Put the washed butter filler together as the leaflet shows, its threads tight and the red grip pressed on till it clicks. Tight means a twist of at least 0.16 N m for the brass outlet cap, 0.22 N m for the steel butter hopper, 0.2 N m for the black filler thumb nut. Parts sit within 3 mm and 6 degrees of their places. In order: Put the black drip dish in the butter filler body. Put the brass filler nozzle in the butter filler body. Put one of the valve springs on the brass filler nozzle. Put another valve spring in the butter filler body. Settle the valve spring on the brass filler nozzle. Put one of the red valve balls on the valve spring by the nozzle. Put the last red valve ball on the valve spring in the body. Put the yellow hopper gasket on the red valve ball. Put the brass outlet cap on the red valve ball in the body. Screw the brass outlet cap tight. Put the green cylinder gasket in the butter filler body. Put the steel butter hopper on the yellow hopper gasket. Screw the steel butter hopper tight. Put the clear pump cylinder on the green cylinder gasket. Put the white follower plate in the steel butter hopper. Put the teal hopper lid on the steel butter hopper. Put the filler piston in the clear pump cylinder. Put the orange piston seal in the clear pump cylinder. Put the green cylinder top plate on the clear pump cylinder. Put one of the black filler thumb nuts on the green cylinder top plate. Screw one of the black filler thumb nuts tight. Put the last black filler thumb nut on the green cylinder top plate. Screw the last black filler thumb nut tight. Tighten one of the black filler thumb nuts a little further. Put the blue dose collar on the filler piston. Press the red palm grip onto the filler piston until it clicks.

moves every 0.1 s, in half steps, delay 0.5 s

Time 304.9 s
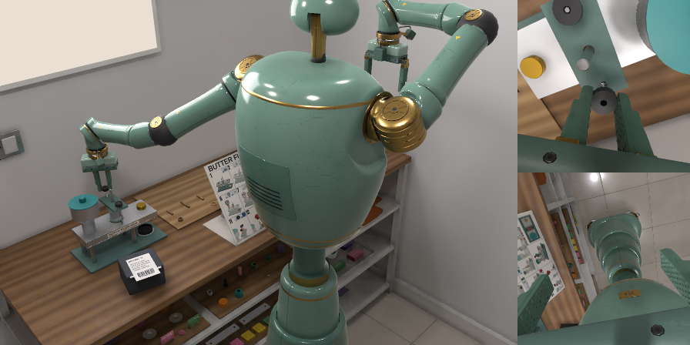C529 R589641626500600500569500427110e627585564 L360731632499600499401499488023e425663603

L501500502
hold
hold
hold
L502502499
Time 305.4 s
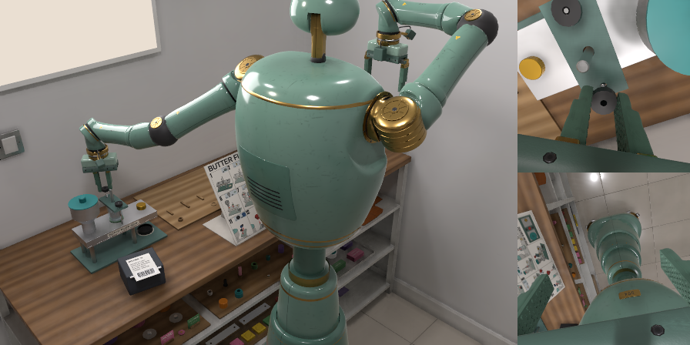C529 R589641626500600500569500427110e627585564 L360731632499600499401499488023e425663603

L501506497
L501508497498498501500
L502508499
L502510499
L502510499
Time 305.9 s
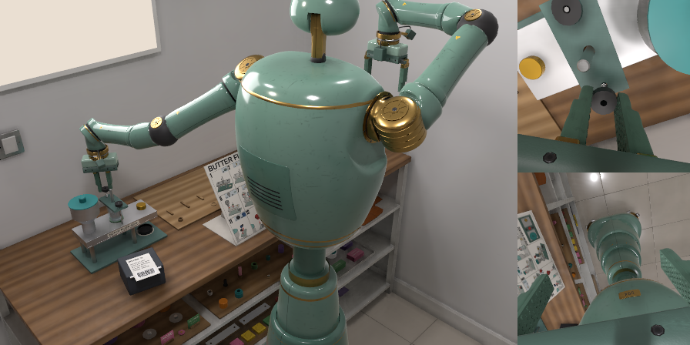C529 R589641626500600500569500427110e627585564 L360732632499600499401499488023e425664603

L500510500
L500510500
L500508500
hold
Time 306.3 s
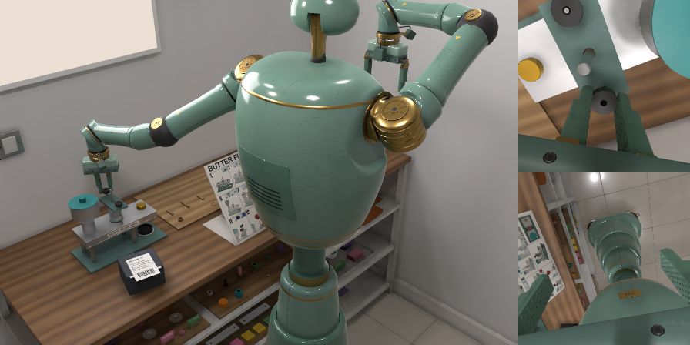C529 R589641626500600500569500427110e627585564 L360733632499600498401499487023e425664603

L502502499
hold
hold
L502502499500550500500
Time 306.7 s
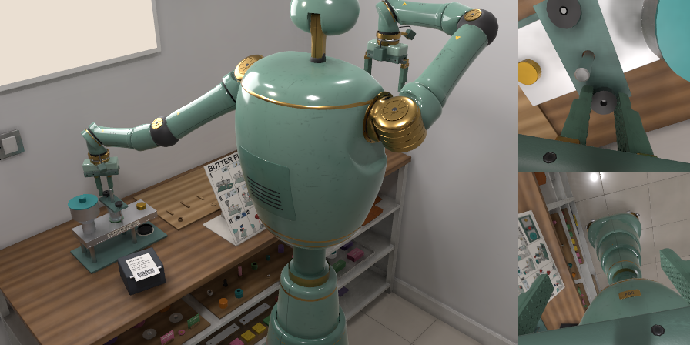C529 R588641626500600500569500427110e627585564 L360736632499600498401499487023e425665605

L502502499500600500500
L500502500502620499500
L500502500499620498500
L500502500500622500500
L500502500500622500500
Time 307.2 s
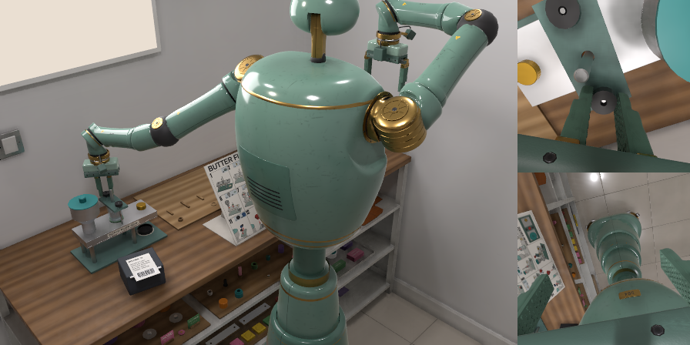C529 R589641626500600500569500427110e627585564 L360736632499600498400499500023e425665604

L500502500499620498500
L500502500499620498500
L500502500500622500500
L500502500500622500500
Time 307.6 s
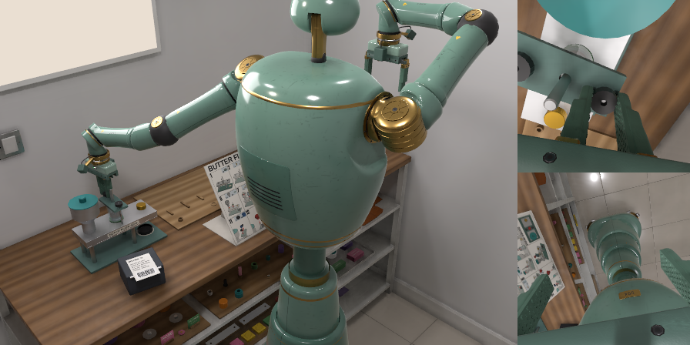C529 R589641626500600500569500427110e627585564 L360736632498600498436500577023e425664604

L500502500499620498500
L500502500500620500500
L500502500500622500500
L500502500500622500500
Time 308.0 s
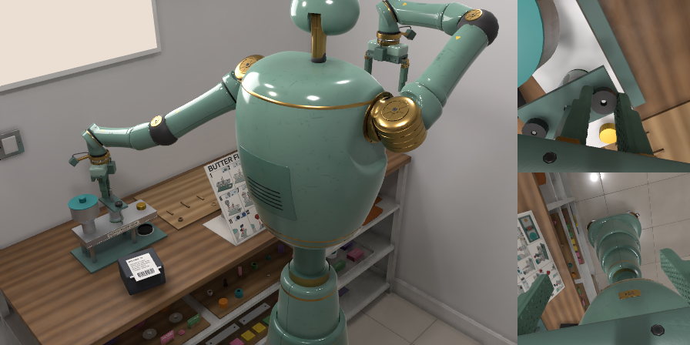C529 R589641626500600500569500427110e627585564 L360736632498600499520502598023e425663603

L500502500500620500500
L500502500500620500500
L500502500500622500500
L500502500500622500500
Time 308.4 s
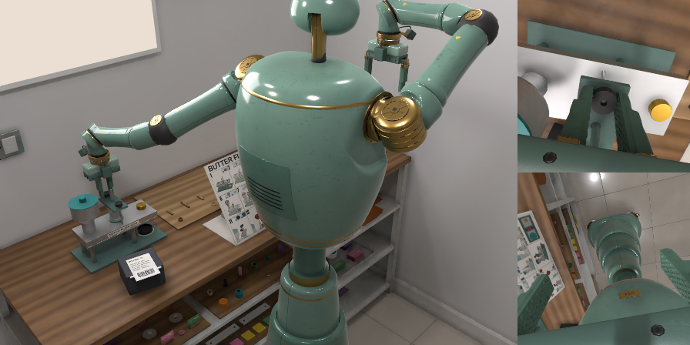C529 R589641626500600500569500427110e627585564 L360736632499600499588502547023e424663604

L500502500500622500500
L500502500500622500500
L500502500500620500500
L500502500500620500500
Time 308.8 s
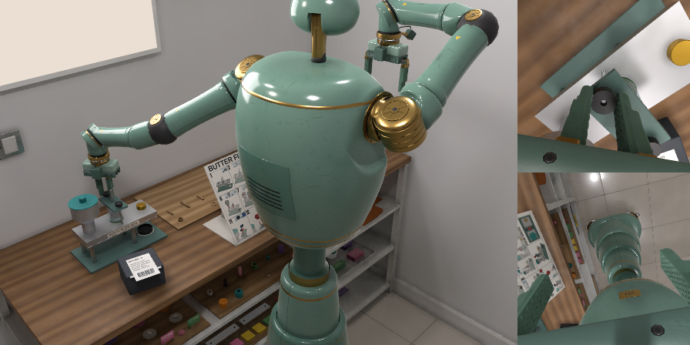C529 R589641626500600500569500427110e627585564 L360736632499600499592501461023e424662604

L500502500500622500500
L500502500500614500500
L500502500500572500500
hold
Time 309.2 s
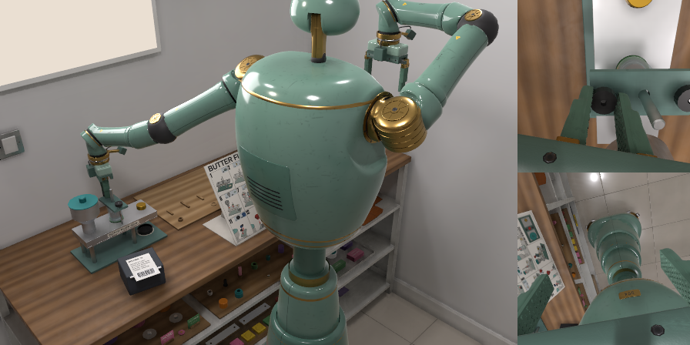C529 R589641626500600500569500427110e627585564 L360736632499600499528499404023e424662604

L500502500500504500500
hold
L500500500
hold
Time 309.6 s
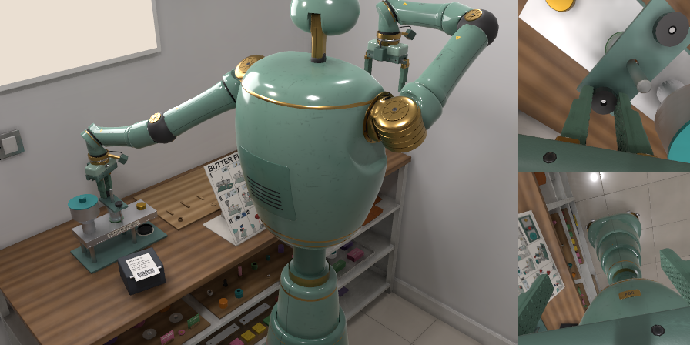C529 R589641626500600500569500427110e627585564 L360736632499600498455498411023e424662604

hold
hold
L500500500500500500511
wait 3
L500498500500496500500
L500498500500460500500
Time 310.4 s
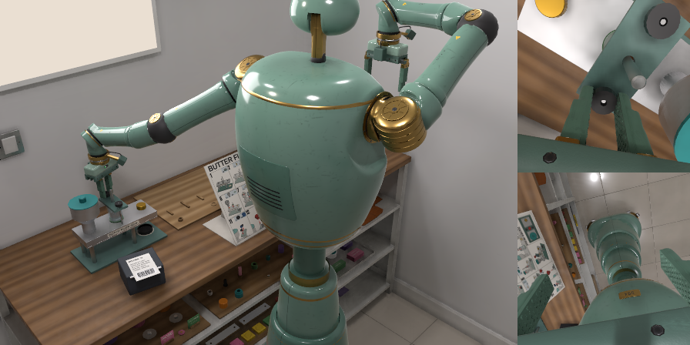C529 R589641626500600500569500427110e627585564 L360736632499600498453498411023e424662604

L500498500501414502500
L500500500501386502500
L501500497500380500500
L501500497500380500500
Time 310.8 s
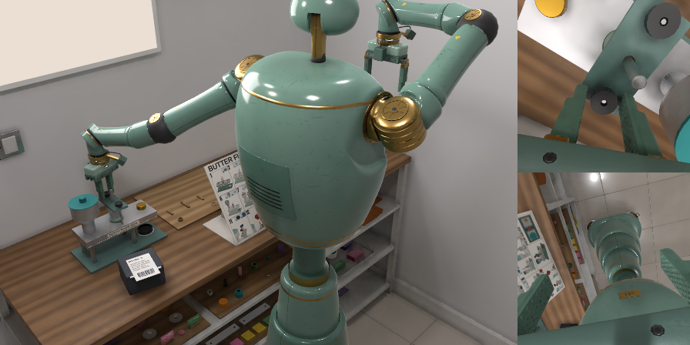C529 R589641626500600500569500427110e627585564 L360736632499600498454498411034e424662604

L500500500500380500500
L500500500500380500500
L502498499500380500500
L502498499500380500500
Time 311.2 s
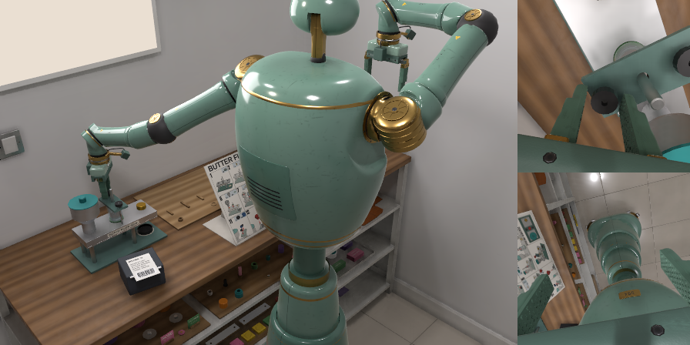C529 R589641626500600500569500427110e627585564 L360736632499600499526499403034e424662603

L502500499499380498500
L500500500499380498500e502504508
L500500500500380500500
L500500500500380500500
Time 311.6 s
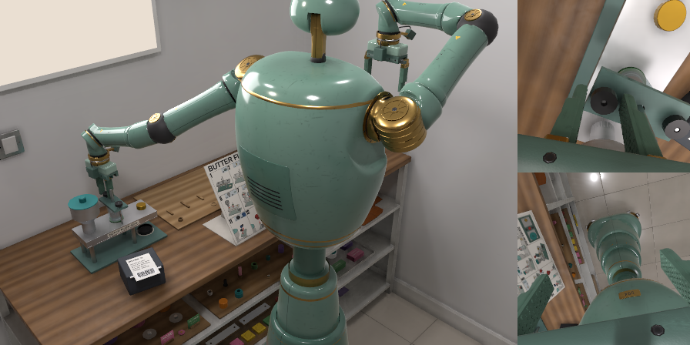C529 R589641626500600500569500427110e627585564 L360736632498600499591501459034e424661603

L500498500500380500500
L500498500500380500500
L500498500500380500500
L500500500500380500500
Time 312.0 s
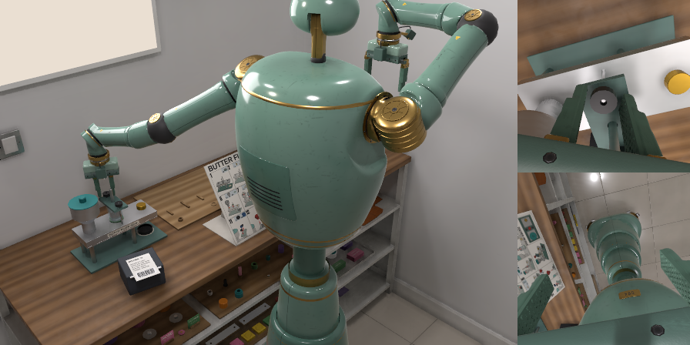C529 R589641626500600500569500427110e627585564 L360736632499600498590502545034e424662603

L500500500500380500500
L500500500500380500500
L502498499500380500500
L502498499500380500500e504506500
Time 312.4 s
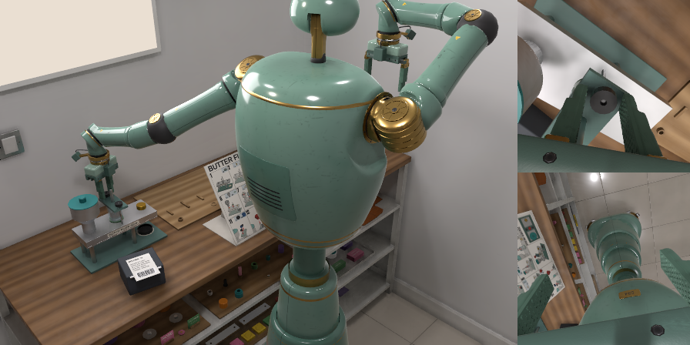C529 R589641626500600500569500427110e627585564 L360736632499600498522502597034e424662603

L500500500498380501500
L500500500500378500500
L500500500500382500500
L499500498500420500500
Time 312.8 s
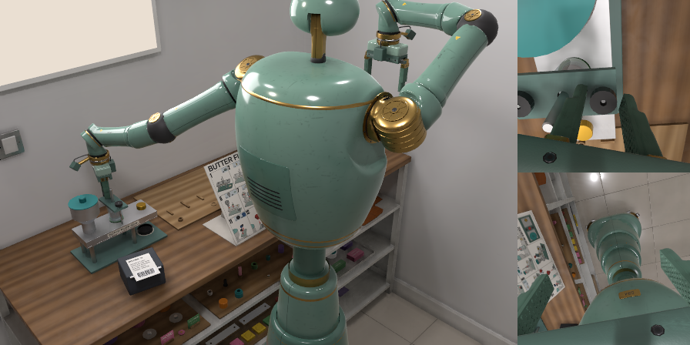C529 R589641626500600500569500427110e627585564 L360736632499600499439501579034e423661603

L500498500498468501500
hold
L502500499500500500500
L501500497500500500483
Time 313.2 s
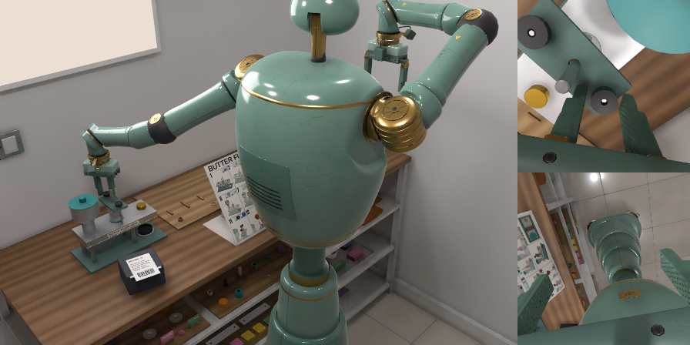C529 R589641626500600500569500427110e627585564 L360736632499600499400499503034e424662604

hold
hold
hold
L500500500500504500500
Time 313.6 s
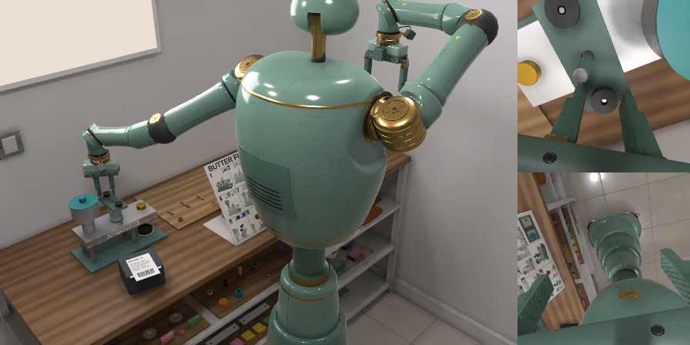C529 R589641626500600500569500427110e627585564 L360736632499600498401499488034e424662604

L500500500502540499500
L500500500502586499500
L500500500500612500500
L500500500500618500500
L502500499500620500500
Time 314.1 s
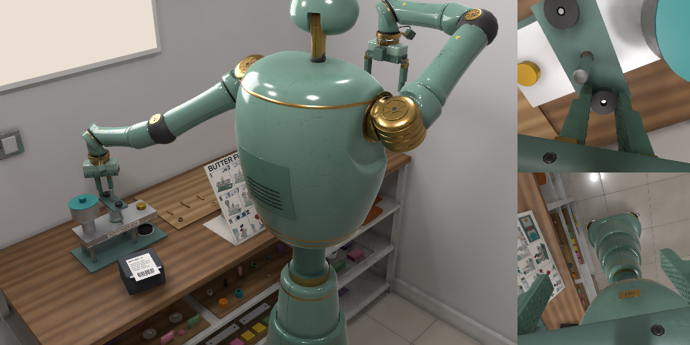C529 R588641626500600500569500427110e627585564 L360736632499600498401499488024e424662604

L502500499500622500500
L502500499500622500500
L502500499499620498500
L502500499499620498500
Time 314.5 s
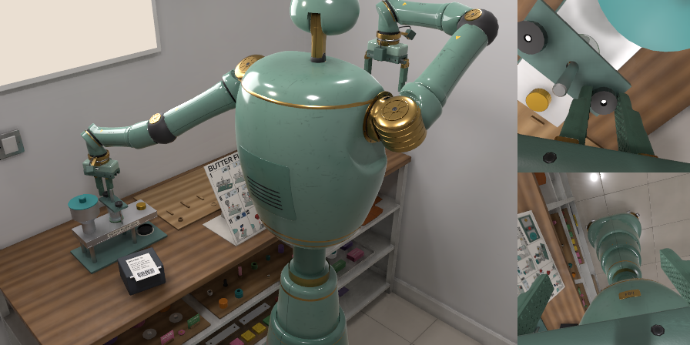C529 R589641626500600500569500427110e627585564 L360736632499600498413500549024e424662604

L502500499499620498500
L502500499500620500500
L502500499500620500500
L502500499499620498500
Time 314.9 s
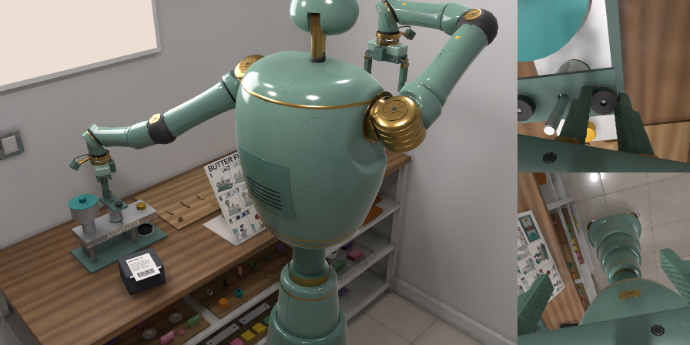C529 R588641626500600500569500427110e627585564 L360736632498600499483501599024e424662603

L502500499499620498500
L502500499500620500500
L502500499500620500500
L502500499500620500500
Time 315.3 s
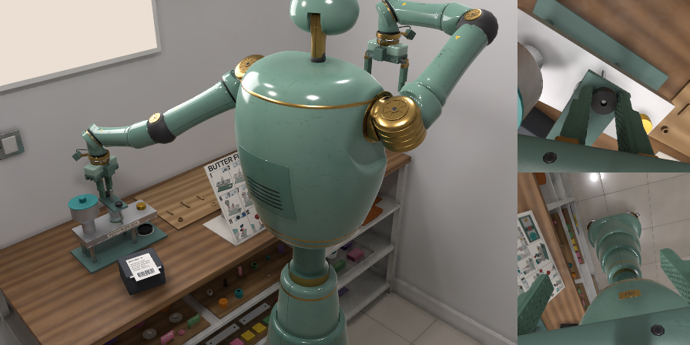C529 R588641626500600500569500427110e627585564 L360736632498600499566502576024e424662603

L502500499500620500500
L502500499500620500500
L502500499500620500500
L500500500500620500500
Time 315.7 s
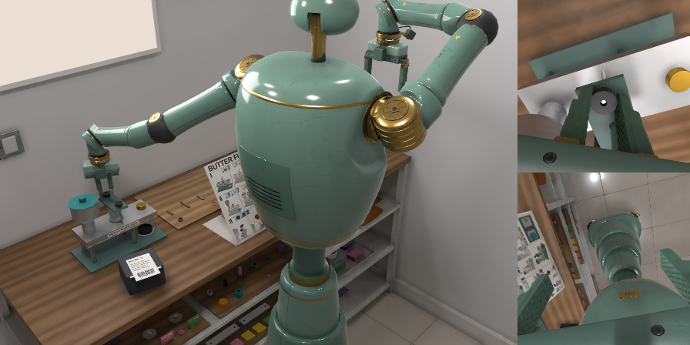C529 R589641626500600500569500427110e627585564 L360736632499600499600501497024e424661603

L500500500500620500500
L500500500500620500500
L500500500500618500500
L500500500500582500500
